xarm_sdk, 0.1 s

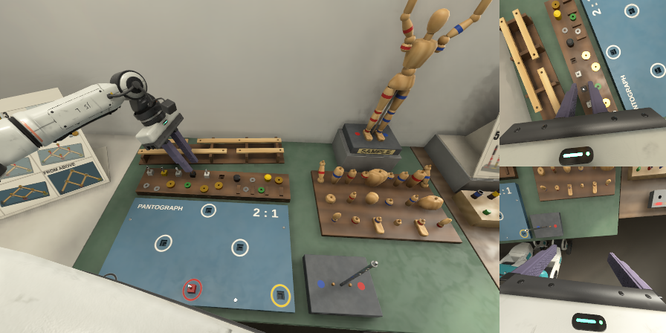R 280 -342 300, 0 0 -100, 0 -100 0, 128. L 498 314 81, 0 -38 -93, -100 0 0, 27. Base. Head 16 50. Camera 144 21 565, 62 18 -76, 28 -96 0
right.set_servo_cartesian([280.1, -342.0, 299.6, -180.0, 0.0, 0.0])
right.set_gripper_position(850)
left.set_servo_cartesian([497.5, 313.8, 80.9, 179.8, -22.1, -90.0])
left.set_gripper_position(181)
base.move(0.0, 0.0, 0.0)
head.move(16.1, 49.8)

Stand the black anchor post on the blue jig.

left.set_servo_cartesian([497.5, 313.8, 68.9, 179.8, -22.1, -90.0])
base.move(-0.1, 0.0, 0.0)
